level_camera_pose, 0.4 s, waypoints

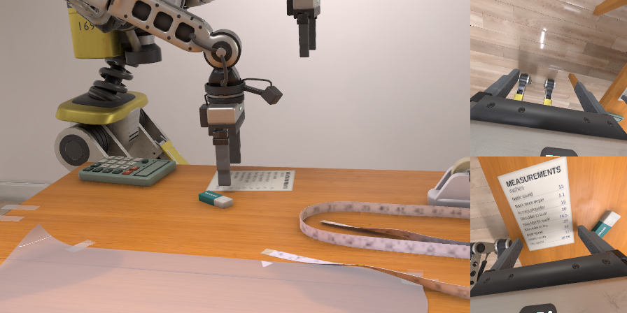R -28 332 1002, 0 100 0, -15 0 -99, 110. L 160 183 1401, 0 100 0, -25 0 -97, 110. Camera 357, -2 30 95, 100 6 0
R493583500500600500485500401110 L540546600500600500475500403110

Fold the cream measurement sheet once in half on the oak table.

R493587501500600500485500401110
